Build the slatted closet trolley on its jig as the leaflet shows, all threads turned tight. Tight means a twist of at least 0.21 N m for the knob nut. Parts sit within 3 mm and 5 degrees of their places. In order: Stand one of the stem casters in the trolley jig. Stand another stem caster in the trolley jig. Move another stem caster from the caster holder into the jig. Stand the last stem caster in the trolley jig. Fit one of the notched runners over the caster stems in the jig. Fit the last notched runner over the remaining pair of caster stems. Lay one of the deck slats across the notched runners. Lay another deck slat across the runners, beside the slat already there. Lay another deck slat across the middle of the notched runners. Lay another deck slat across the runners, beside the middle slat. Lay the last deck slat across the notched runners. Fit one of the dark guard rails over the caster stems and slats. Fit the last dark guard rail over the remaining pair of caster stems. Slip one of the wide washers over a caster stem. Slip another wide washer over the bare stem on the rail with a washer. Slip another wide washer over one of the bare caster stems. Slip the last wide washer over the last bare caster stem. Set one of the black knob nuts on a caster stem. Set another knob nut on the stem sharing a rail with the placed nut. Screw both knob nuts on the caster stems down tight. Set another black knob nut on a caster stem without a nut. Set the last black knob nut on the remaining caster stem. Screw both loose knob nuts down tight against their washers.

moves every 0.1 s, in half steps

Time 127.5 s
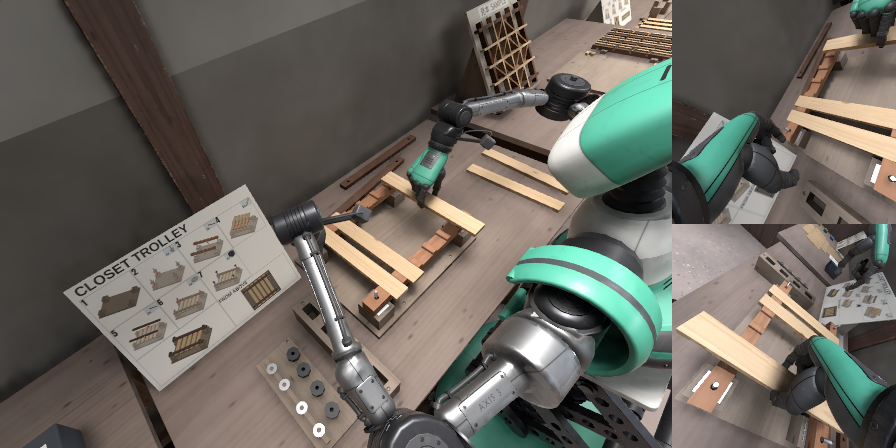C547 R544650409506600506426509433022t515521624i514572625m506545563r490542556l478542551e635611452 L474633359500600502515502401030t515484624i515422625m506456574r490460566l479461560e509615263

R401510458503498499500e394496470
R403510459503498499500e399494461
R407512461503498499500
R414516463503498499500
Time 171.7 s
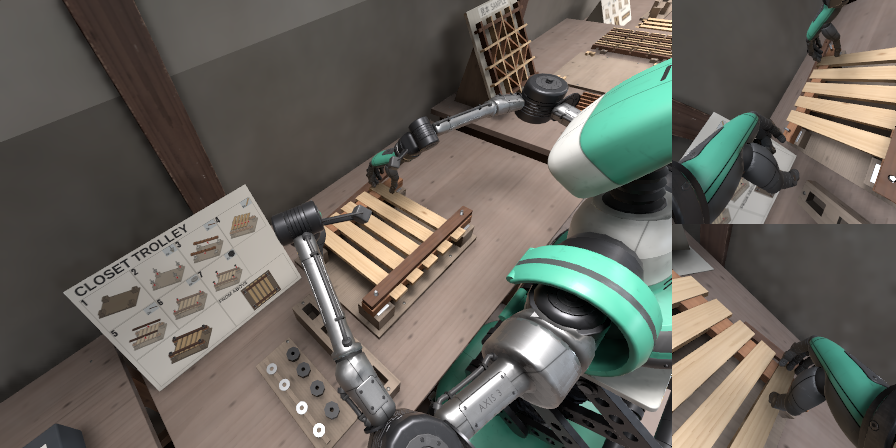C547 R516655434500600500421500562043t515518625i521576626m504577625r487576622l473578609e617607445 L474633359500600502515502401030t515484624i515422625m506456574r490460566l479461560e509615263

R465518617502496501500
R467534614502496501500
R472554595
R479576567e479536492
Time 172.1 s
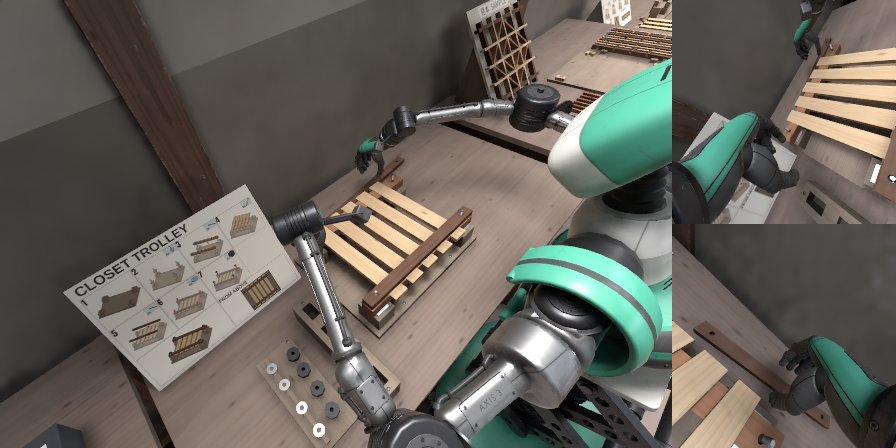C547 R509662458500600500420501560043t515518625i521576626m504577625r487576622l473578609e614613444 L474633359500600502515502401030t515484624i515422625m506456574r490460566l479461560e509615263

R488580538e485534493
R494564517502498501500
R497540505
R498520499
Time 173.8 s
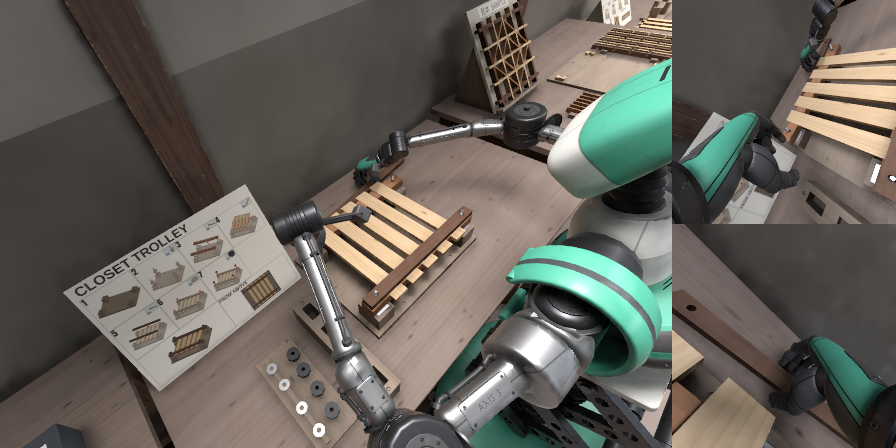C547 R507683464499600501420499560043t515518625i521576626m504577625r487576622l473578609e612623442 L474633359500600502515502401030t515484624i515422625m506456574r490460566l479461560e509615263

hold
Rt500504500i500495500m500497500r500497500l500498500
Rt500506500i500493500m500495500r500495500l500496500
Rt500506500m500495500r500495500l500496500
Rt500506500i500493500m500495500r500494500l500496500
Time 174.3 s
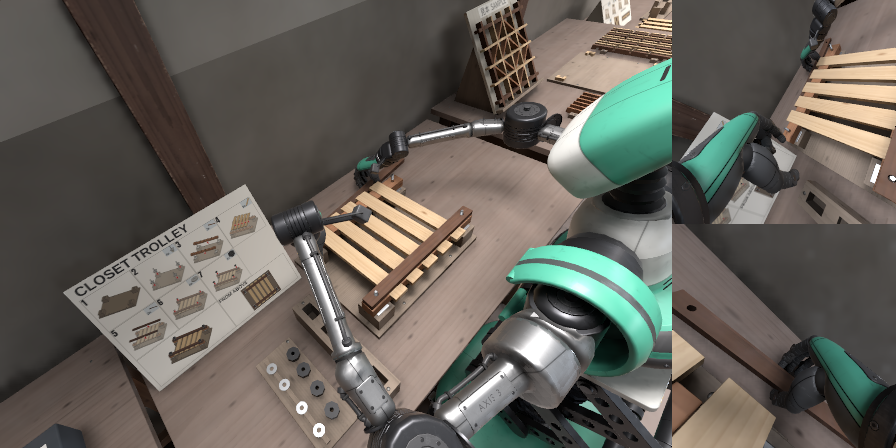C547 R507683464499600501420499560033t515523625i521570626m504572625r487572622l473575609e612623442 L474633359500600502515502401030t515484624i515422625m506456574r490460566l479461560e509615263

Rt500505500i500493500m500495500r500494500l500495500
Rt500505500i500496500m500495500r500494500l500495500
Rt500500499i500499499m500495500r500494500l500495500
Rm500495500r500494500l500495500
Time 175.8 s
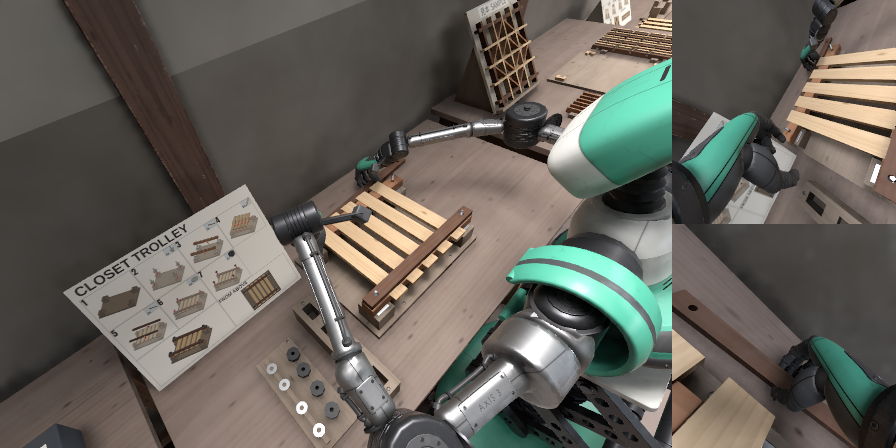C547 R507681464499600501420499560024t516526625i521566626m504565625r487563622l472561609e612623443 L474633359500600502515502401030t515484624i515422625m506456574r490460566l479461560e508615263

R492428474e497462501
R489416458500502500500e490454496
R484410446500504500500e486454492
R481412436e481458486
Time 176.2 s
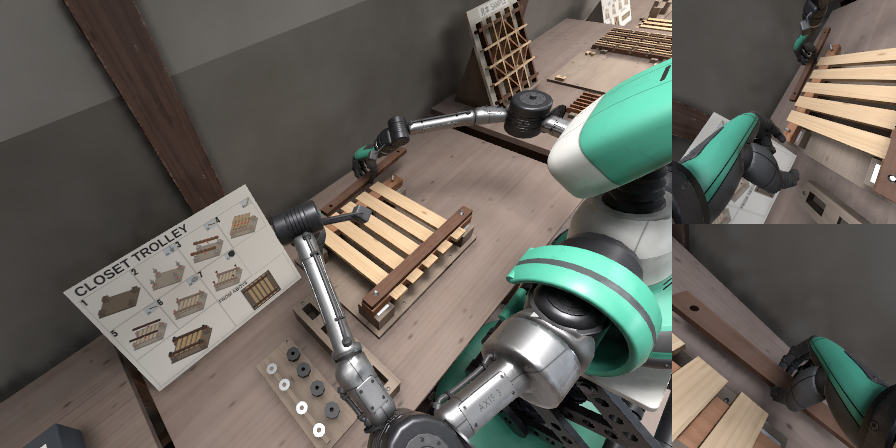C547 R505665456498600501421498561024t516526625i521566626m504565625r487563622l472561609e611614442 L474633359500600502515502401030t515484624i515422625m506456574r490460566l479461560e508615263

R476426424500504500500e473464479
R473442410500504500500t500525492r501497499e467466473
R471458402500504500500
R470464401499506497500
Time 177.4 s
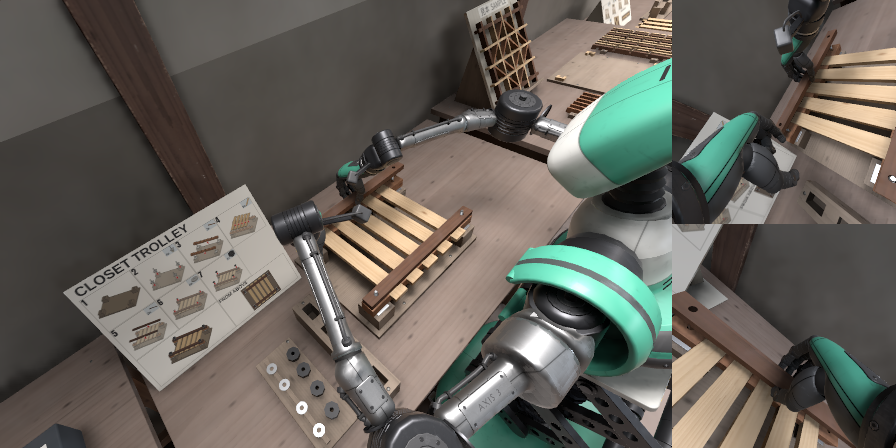C547 R493651417499600500425499566024t515526625i521566626m504565625r487563622l472561609e594606427 L474633359500600502515502401030t515484624i515422625m506456574r490460566l479461560e509615263

hold
hold
R503500499
R501504498499498502500
R501506498e507496504
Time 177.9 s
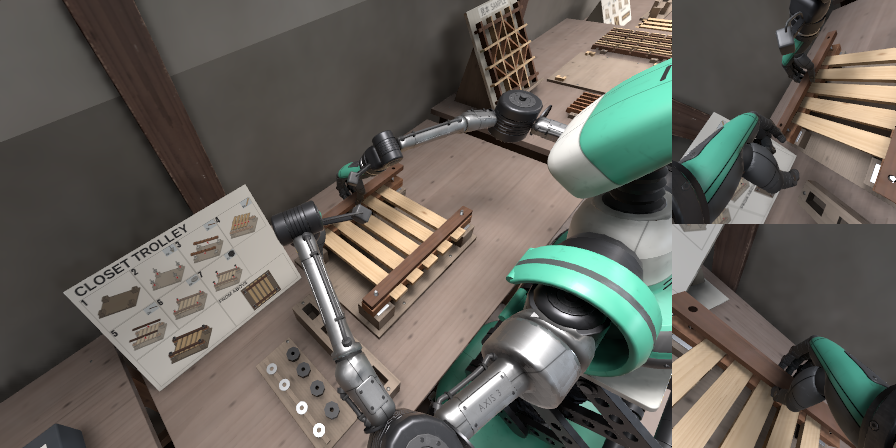C547 R493652416498600500424499565024t515526625i521566626m504565625r487563622l472561609e595606427 L474633359500600502515502401030t515484624i515422625m506456574r490460566l479461560e509615263

R501508498499498502500
R501508498
R500510500
R500508500
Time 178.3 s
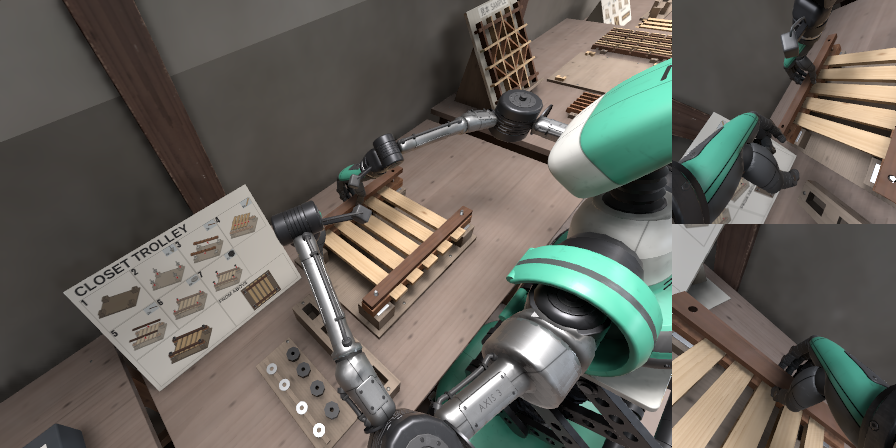C547 R493653416498600499424499565024t515526625i521566626m504565625r487563622l472561609e595607428 L474633359500600502515502401030t515484624i515422625m506456574r490460566l479461560e509615263

R502508501
R503506499
hold
R500500500
hold
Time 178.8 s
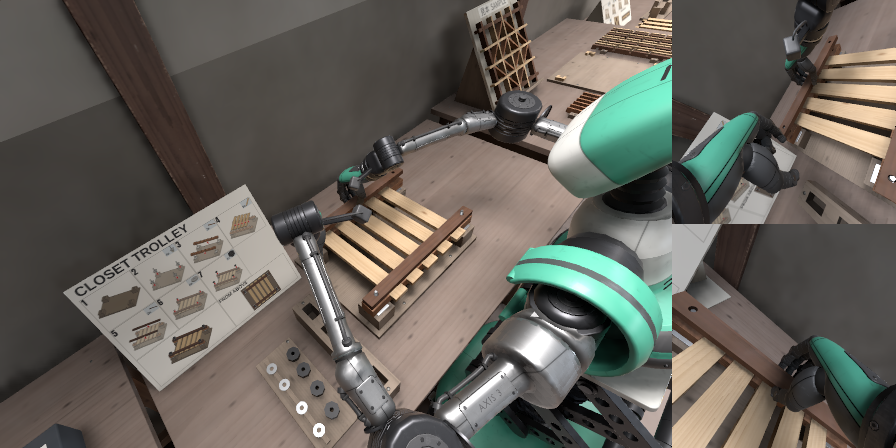C547 R493655416498600499424499565024t515526625i521566626m504565625r487563622l472561609e595607428 L474633359500600502515502401030t515484624i515422625m506456574r490460566l479461560e509615263

hold
R500510500t499524492m501495498r500497499
R499522502
R499522502
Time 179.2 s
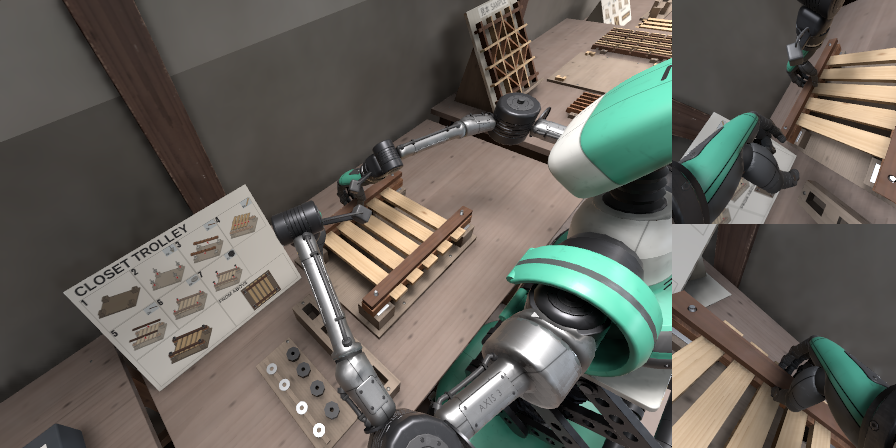C547 R493658417498600499424499565024t515526625i521566626m504565625r487563622l472561609e595609428 L474633359500600502515502401030t515484624i515422625m506456574r490460566l479461560e509615263

R500514500
R501506498
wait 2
Lt500501500i500499500
Lt500507501i499492501
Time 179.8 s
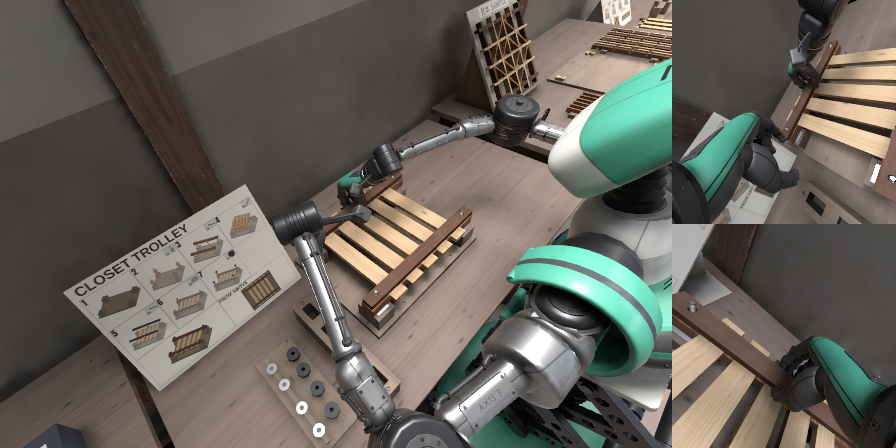C547 R493660417498600499424499565024t515526625i521566626m504565625r487563622l472561609e595610428 L474633359500600502515502401031t515484624i515422625m506456574r490460566l479461560e509615263

Lt500517501i500482501
Lt500524500i500479500
Lt501521498i501481497
hold
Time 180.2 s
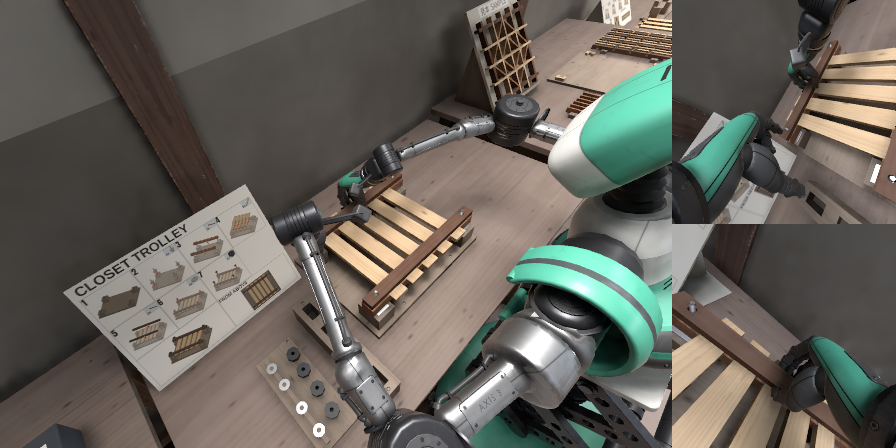C547 R493660417498600499424499565024t515526625i521566626m504565625r487563622l472561609e595610428 L474633359500600502515502401064t515507624i515400625m506456574r490460566l479461560e509615263

hold
Ri500483494m500495498 Lt500502499
hold
hold
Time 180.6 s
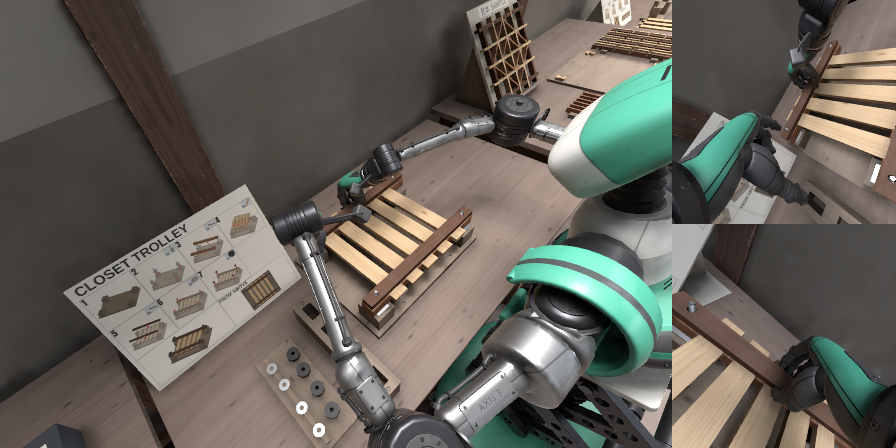C547 R493660417498600499424499565024t515526625i522565626m504565625r487563622l472561609e595610428 L474633359500600502515502401072t516512623i515395623m506456574r490460566l479461560e509615263

hold
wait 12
Rt500522494i499485495m500496499 L490512486499502502500t500496501i500504501
R500500500498500499500t500510498i499493498m500498499r500499500 L478526470499504502500t500487502i500513502
Rt500499500i500501500m500501500r500501500 L467544454500506500500t500484500i500518496
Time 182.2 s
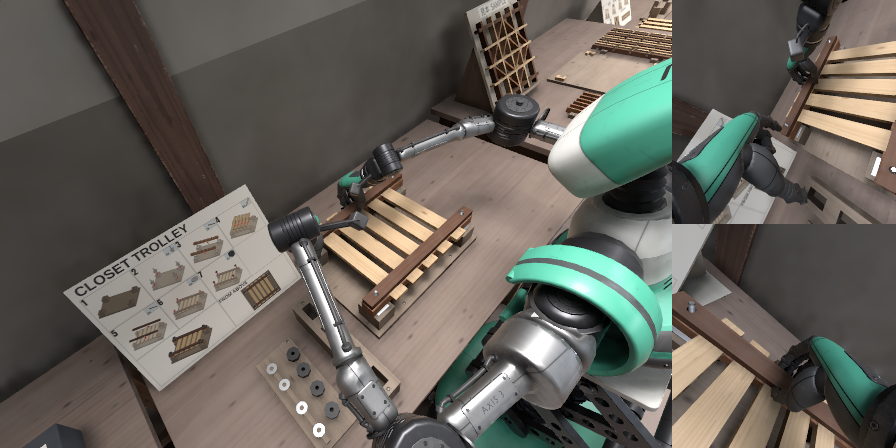C547 R493660417498600499424499565025t515525625i521566626m504565625r487563622l472561609e595610428 L472635356499600501514501401066t516508624i515399625m506456574r490460566l479461560e510615261

R501498498500500500500l500501500 L459556441501506498500t499485495i499516493
Rt500499500i501502500m500502500r500502500l500502500 L450566429500508500500t500488489i500512486
R500494500t500498500i500502500m500502500r500503500l500504500 L445572421500510500500t500488484i501511487
R500478500t500496500i500504500m500504500r500504500l500505500 L444576420500510500500t501490487i502511490
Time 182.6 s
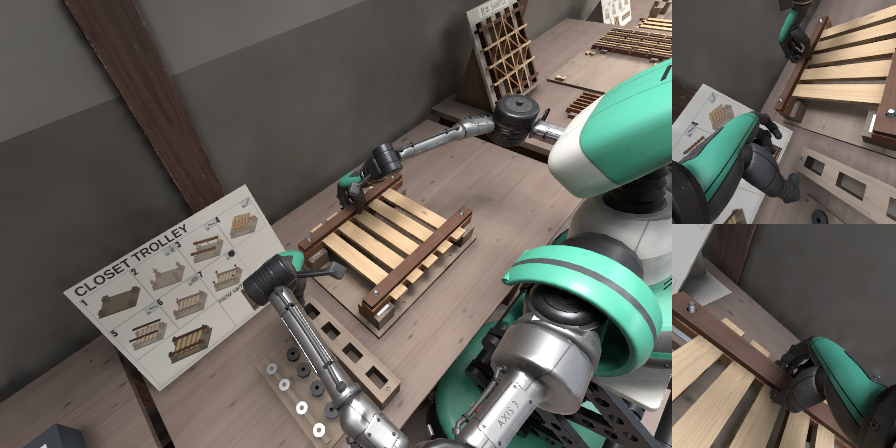C547 R493659417498600499424499565029t515523625i522568626m504567625r487565622l472563609e595610428 L462649342499600501508501400036t516489614i516420612m506456574r490460566l479461560e515614255

R505460503t500492499i500508500m500508500r500511500l499514500 L444576420500508500500t501488492i501509496
R528452515500496500500t500495500l500512500 L441576421500508500500t500496498i500501499r500500499
R554450531500492500500t500498500i500504500l500510500e551474546 L442574422499510502500t500500499i500502500
R581460548500490500500t500501500m500502500e580476564 L448570428499510502500t500498500i500502500
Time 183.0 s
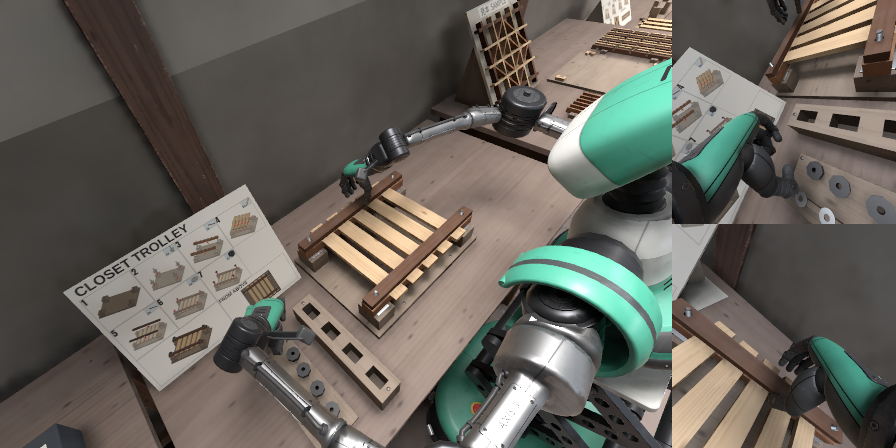C547 R499650420498600499423499563043t515517625i522576626m504575625r487576622l472577609e600605433 L449666325499600502501502400025t516481607i516427608m506456574r490460566l479461560e516614254

R599474557501488498500e602486570 L455562437499508502500
R608480562501486498500e610494566 L467550454499506502500
R609482560499484497500e616498556 L480538471t500500499i500502499
R607480559499484497500 L491522485t500495498i501506498m500500498r500500498l500500498
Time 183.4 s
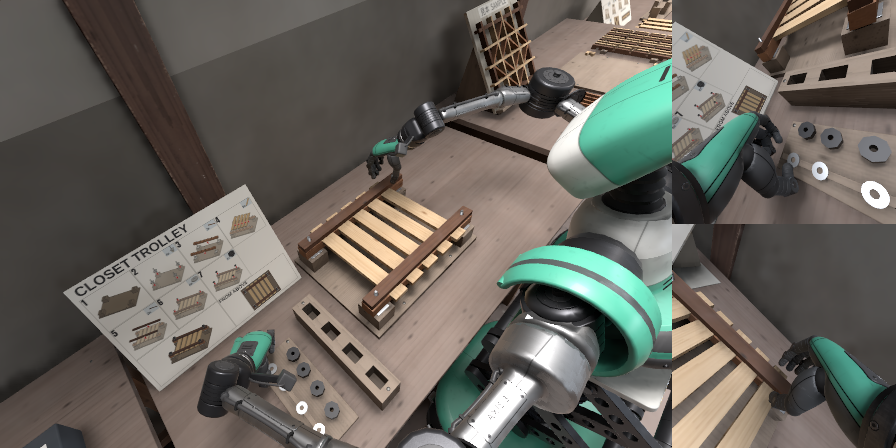C547 R520645432498600500417498555042t515518624i522576626m504575625r487576622l472578610e623603447 L442677314499600501497501400021t516478607i517430608m506456574r490460566l479461560e513617257

R609480560498486499500 L497506493500500500500t500499499i500501499m500501500r500500501l500499500
R609482560499486497500 L501502498t501495499i501503499m500500499r500500499l500500499
R609482560499486497500e617510512 Lt500501501i499496501m500500501r500500501l500500501
R607482559499484497500e615506501 Lt500501501
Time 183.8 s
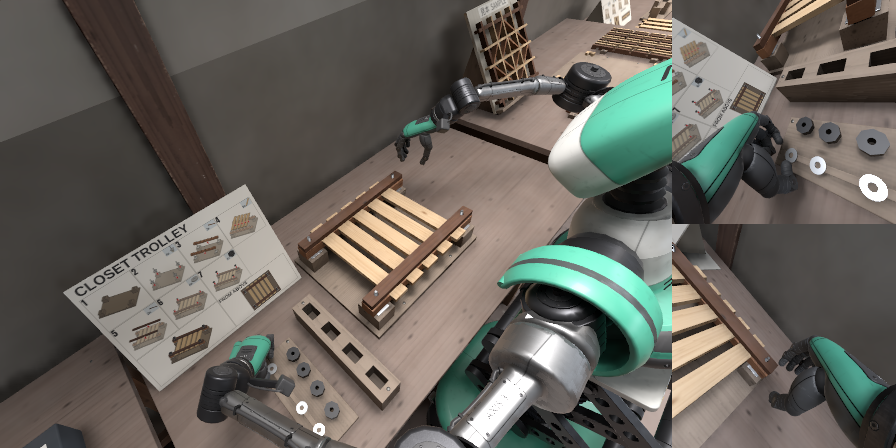C547 R540641444498600500412498547042t515518624i522576626m504575625r487576622l472578610e648606452 L442678313499600501497501400016t517475605i518433606m506457573r490460565l479461559e513617257

R607482559499484497500 Lt500502501r500500501
R607480559501486498500
R608482562498486499500
R608482562498486499500
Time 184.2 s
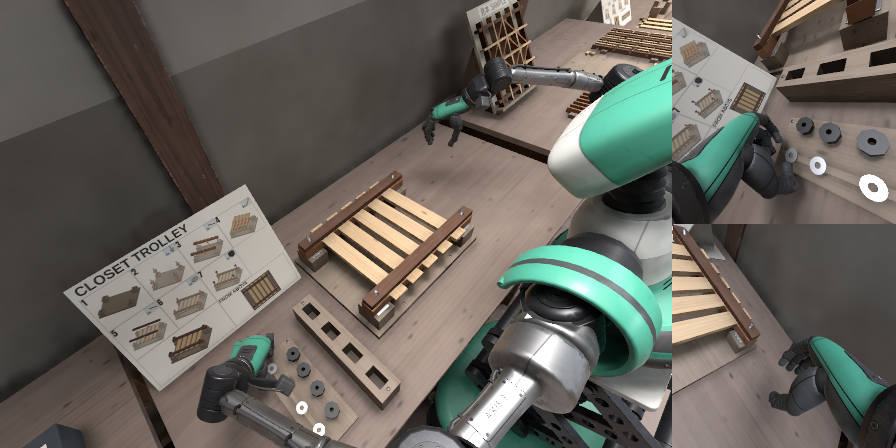C547 R565637458498600501407498537042t515518624i522576626m504575625r487576622l472578610e671609450 L442678313499600501497501400019t517477606i517429607m506456574r490460566l478461559e513617257

R608484562499486497500
R607484559501484498500
R603484557500486500500
R594486553498488499500
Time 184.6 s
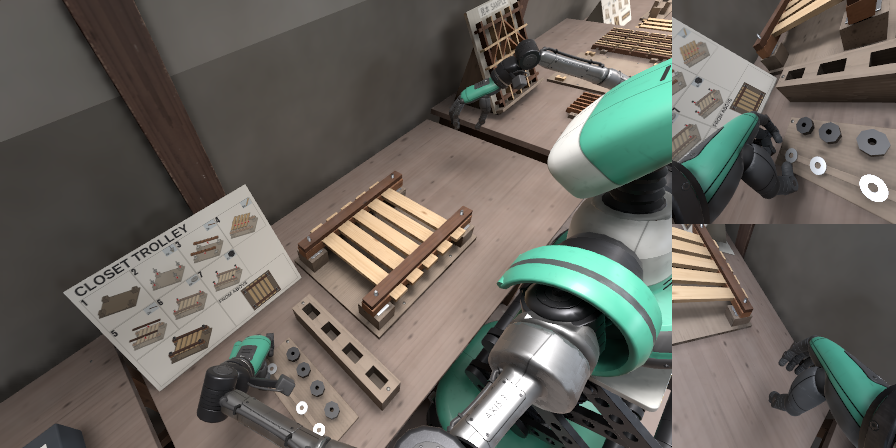C547 R585634470498600501404498527042t515518624i522576626m504575625r487576622l472578610e688612442 L442678313499600501497501400019t517477606i517429607m506456574r490460566l478461559e513617257

R580490545499488497500
R559496534501492498500
R540500523500494500500
R521500511 L500500500
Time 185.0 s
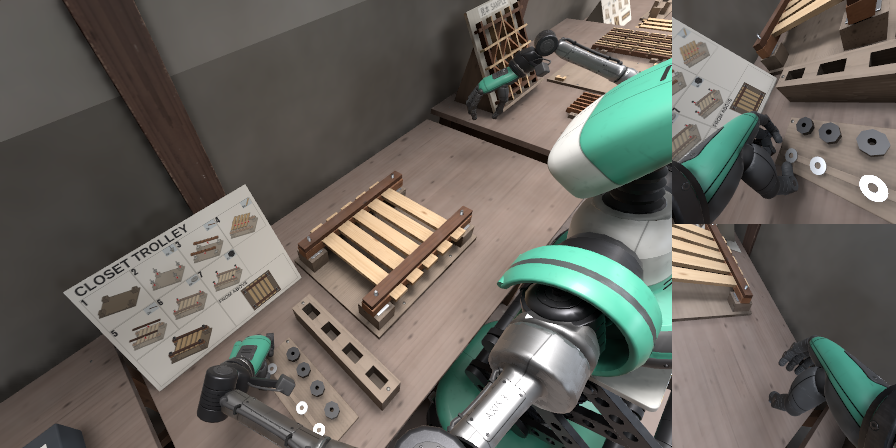C547 R601632479498600501402498520042t515518624i522576626m504575625r487576622l472578610e694614438 L442678313499600501497501400019t517477606i517429607m506456574r490460566l478461559e513617257

R507500504
hold
hold
L499512502
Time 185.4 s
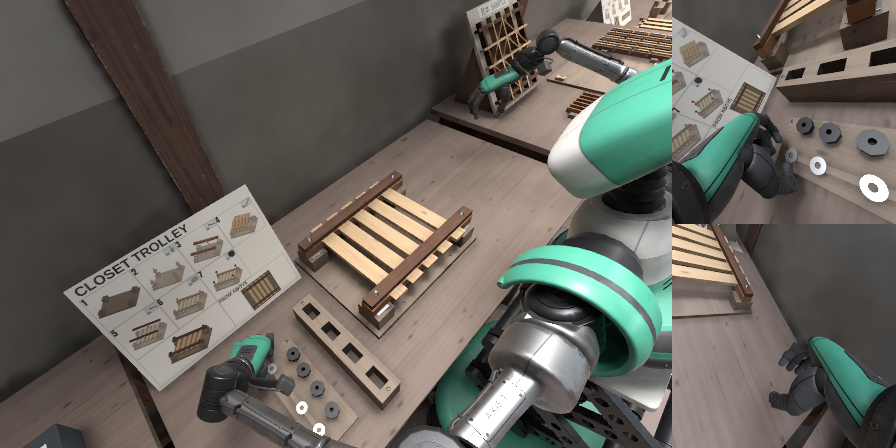C547 R601633480498600501402498520042t515518624i522576626m504575625r487576622l472578610e695614438 L442678314499600501497501400019t517477606i517429607m506456574r490460566l478461559e513617257

L499526502500502500500
L499530502
L499524502
L500512500
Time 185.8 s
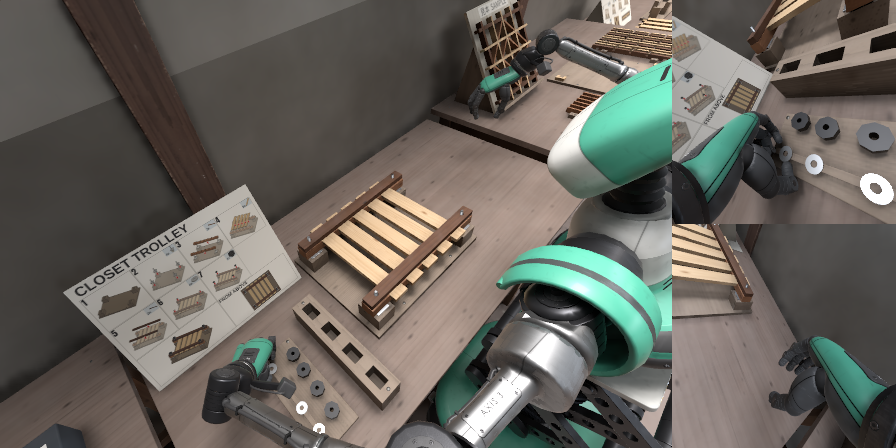C547 R601633480498600501402498520042t515518624i522576626m504575625r487576622l472578610e695614438 L441684314499600501496501400019t517477606i517429607m506456574r490460566l478461559e512618259

hold
hold
Lt500497500i500502500
Lt501495500i501505500
hold
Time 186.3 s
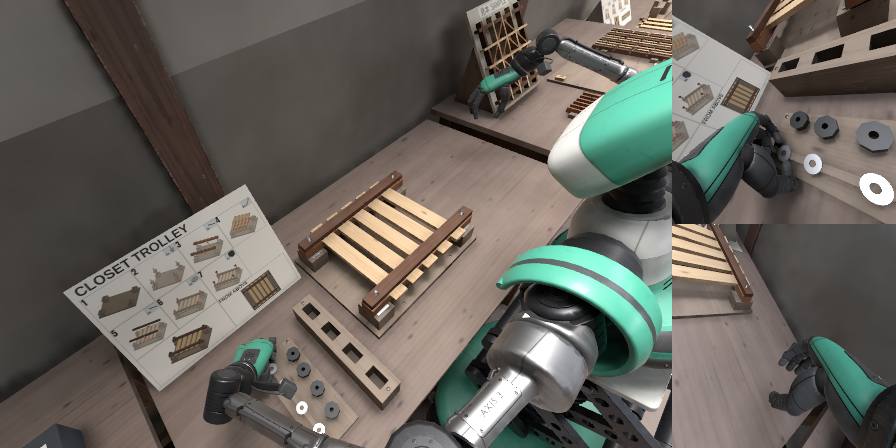C547 R601633480498600501402498520042t515518624i522576626m504575625r487576622l472578610e695614438 L441684314499600501496501400018t517476606i517430607m506456574r490460566l478461559e512618259

Li500505500
Li500505500
Lt500499500
L500500500t500498500i500502500
Lt499500499i500501499
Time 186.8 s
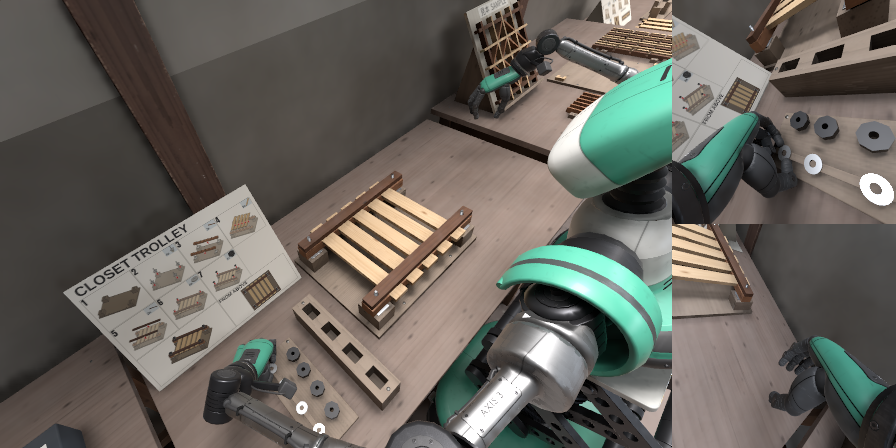C547 R601633480498600501402498520042t515518624i522576626m504575625r487576622l472578610e695614438 L441684314499600501496501400011t518472607i518436608m506456574r490460566l478461559e512618259

Lt500498498i501503498m500500497r500500497l501500498
hold
Lt501496499i501504499m500500497r500500497l501500497
Lt500497499m500500497r500500497l501500497
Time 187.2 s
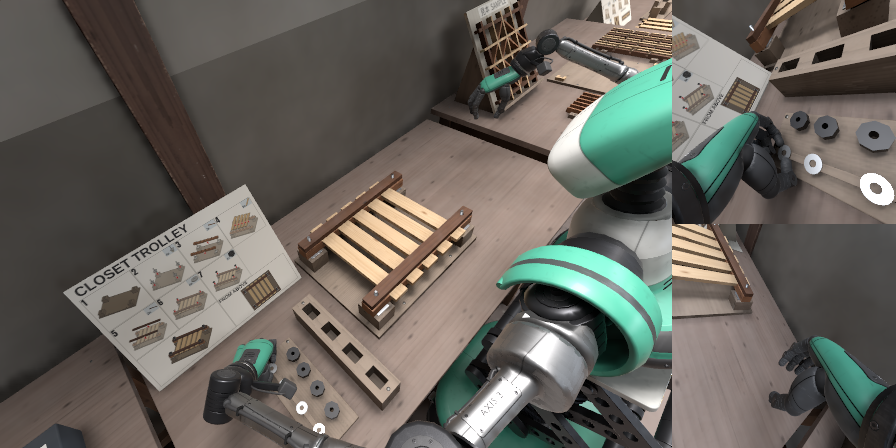C547 R601633480498600501402498520042t515518624i522576626m504575625r487576622l472578610e695614438 L441684314499600501496501400010t518471606i518437607m506456571r490460563l479461557e512618259

Lm500500497r500500497
Lm500500497r500500497l500500498
Lm500500497r500500497l500499498
hold
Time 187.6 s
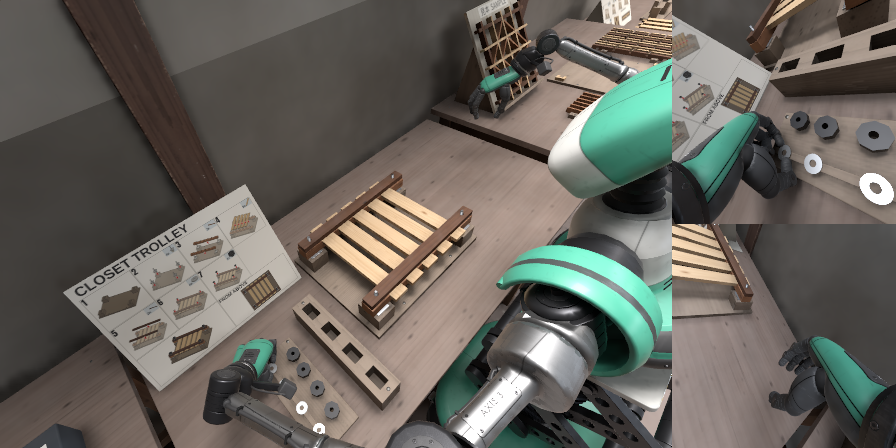C547 R601633480498600501402498520042t515518624i522576626m504575625r487576622l472578610e695614438 L441684314499600501496501400010t518471606i518436608m506456567r490460560l479460554e512618259

Lm500500497r500499498l500499498
L500498500
L502480504
L507460511m500499499r499499499l500499499
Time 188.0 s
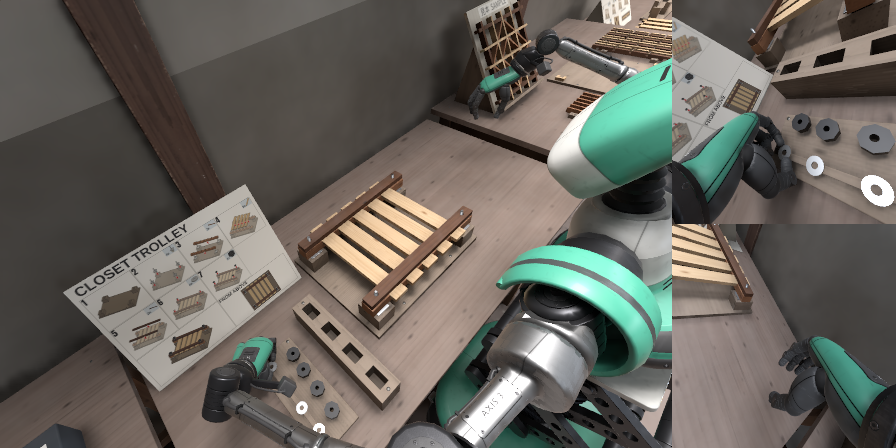C547 R601633480498600501402498520042t515518624i522576626m504575625r487576622l472578610e695614438 L442681315499600501496501400009t518470606i518436608m506456565r490459558l479460552e512618258

L522448533
L540448558500502500500t500499499m500500501l500499500
L554454580i500503499m500500502r500500501l500500502
L560458593500502500500m500501503r500500502l501501502
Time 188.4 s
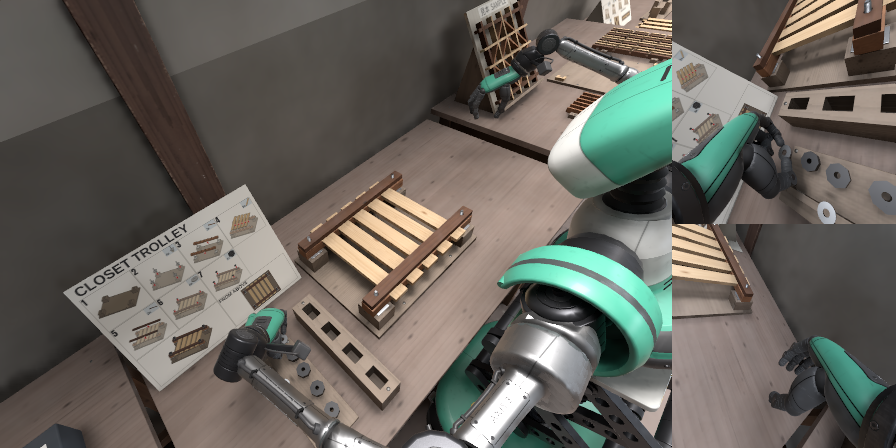C547 R601633480498600501402498520042t515518624i522576626m504575625r487576622l472578610e695614438 L450671328499600501495501400010t518471606i518436608m506456565r490459558l478459553e514616256

L565466599500502500500
L568472603500502500500m500500502r500500502l501501501
L568476603
L568478603500502500500
